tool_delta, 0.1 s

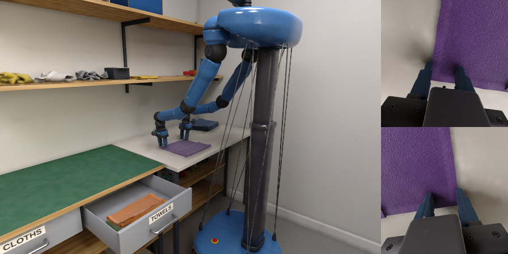R -48 562 1779, -9 99 -11, -77 0 64, 42. L -198 561 1602, 9 99 11, 77 0 -64, 42. Base. Camera 1383, 0 25 97, 100 -1 0

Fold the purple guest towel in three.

R500500501 L500500500500500500501 B500500500
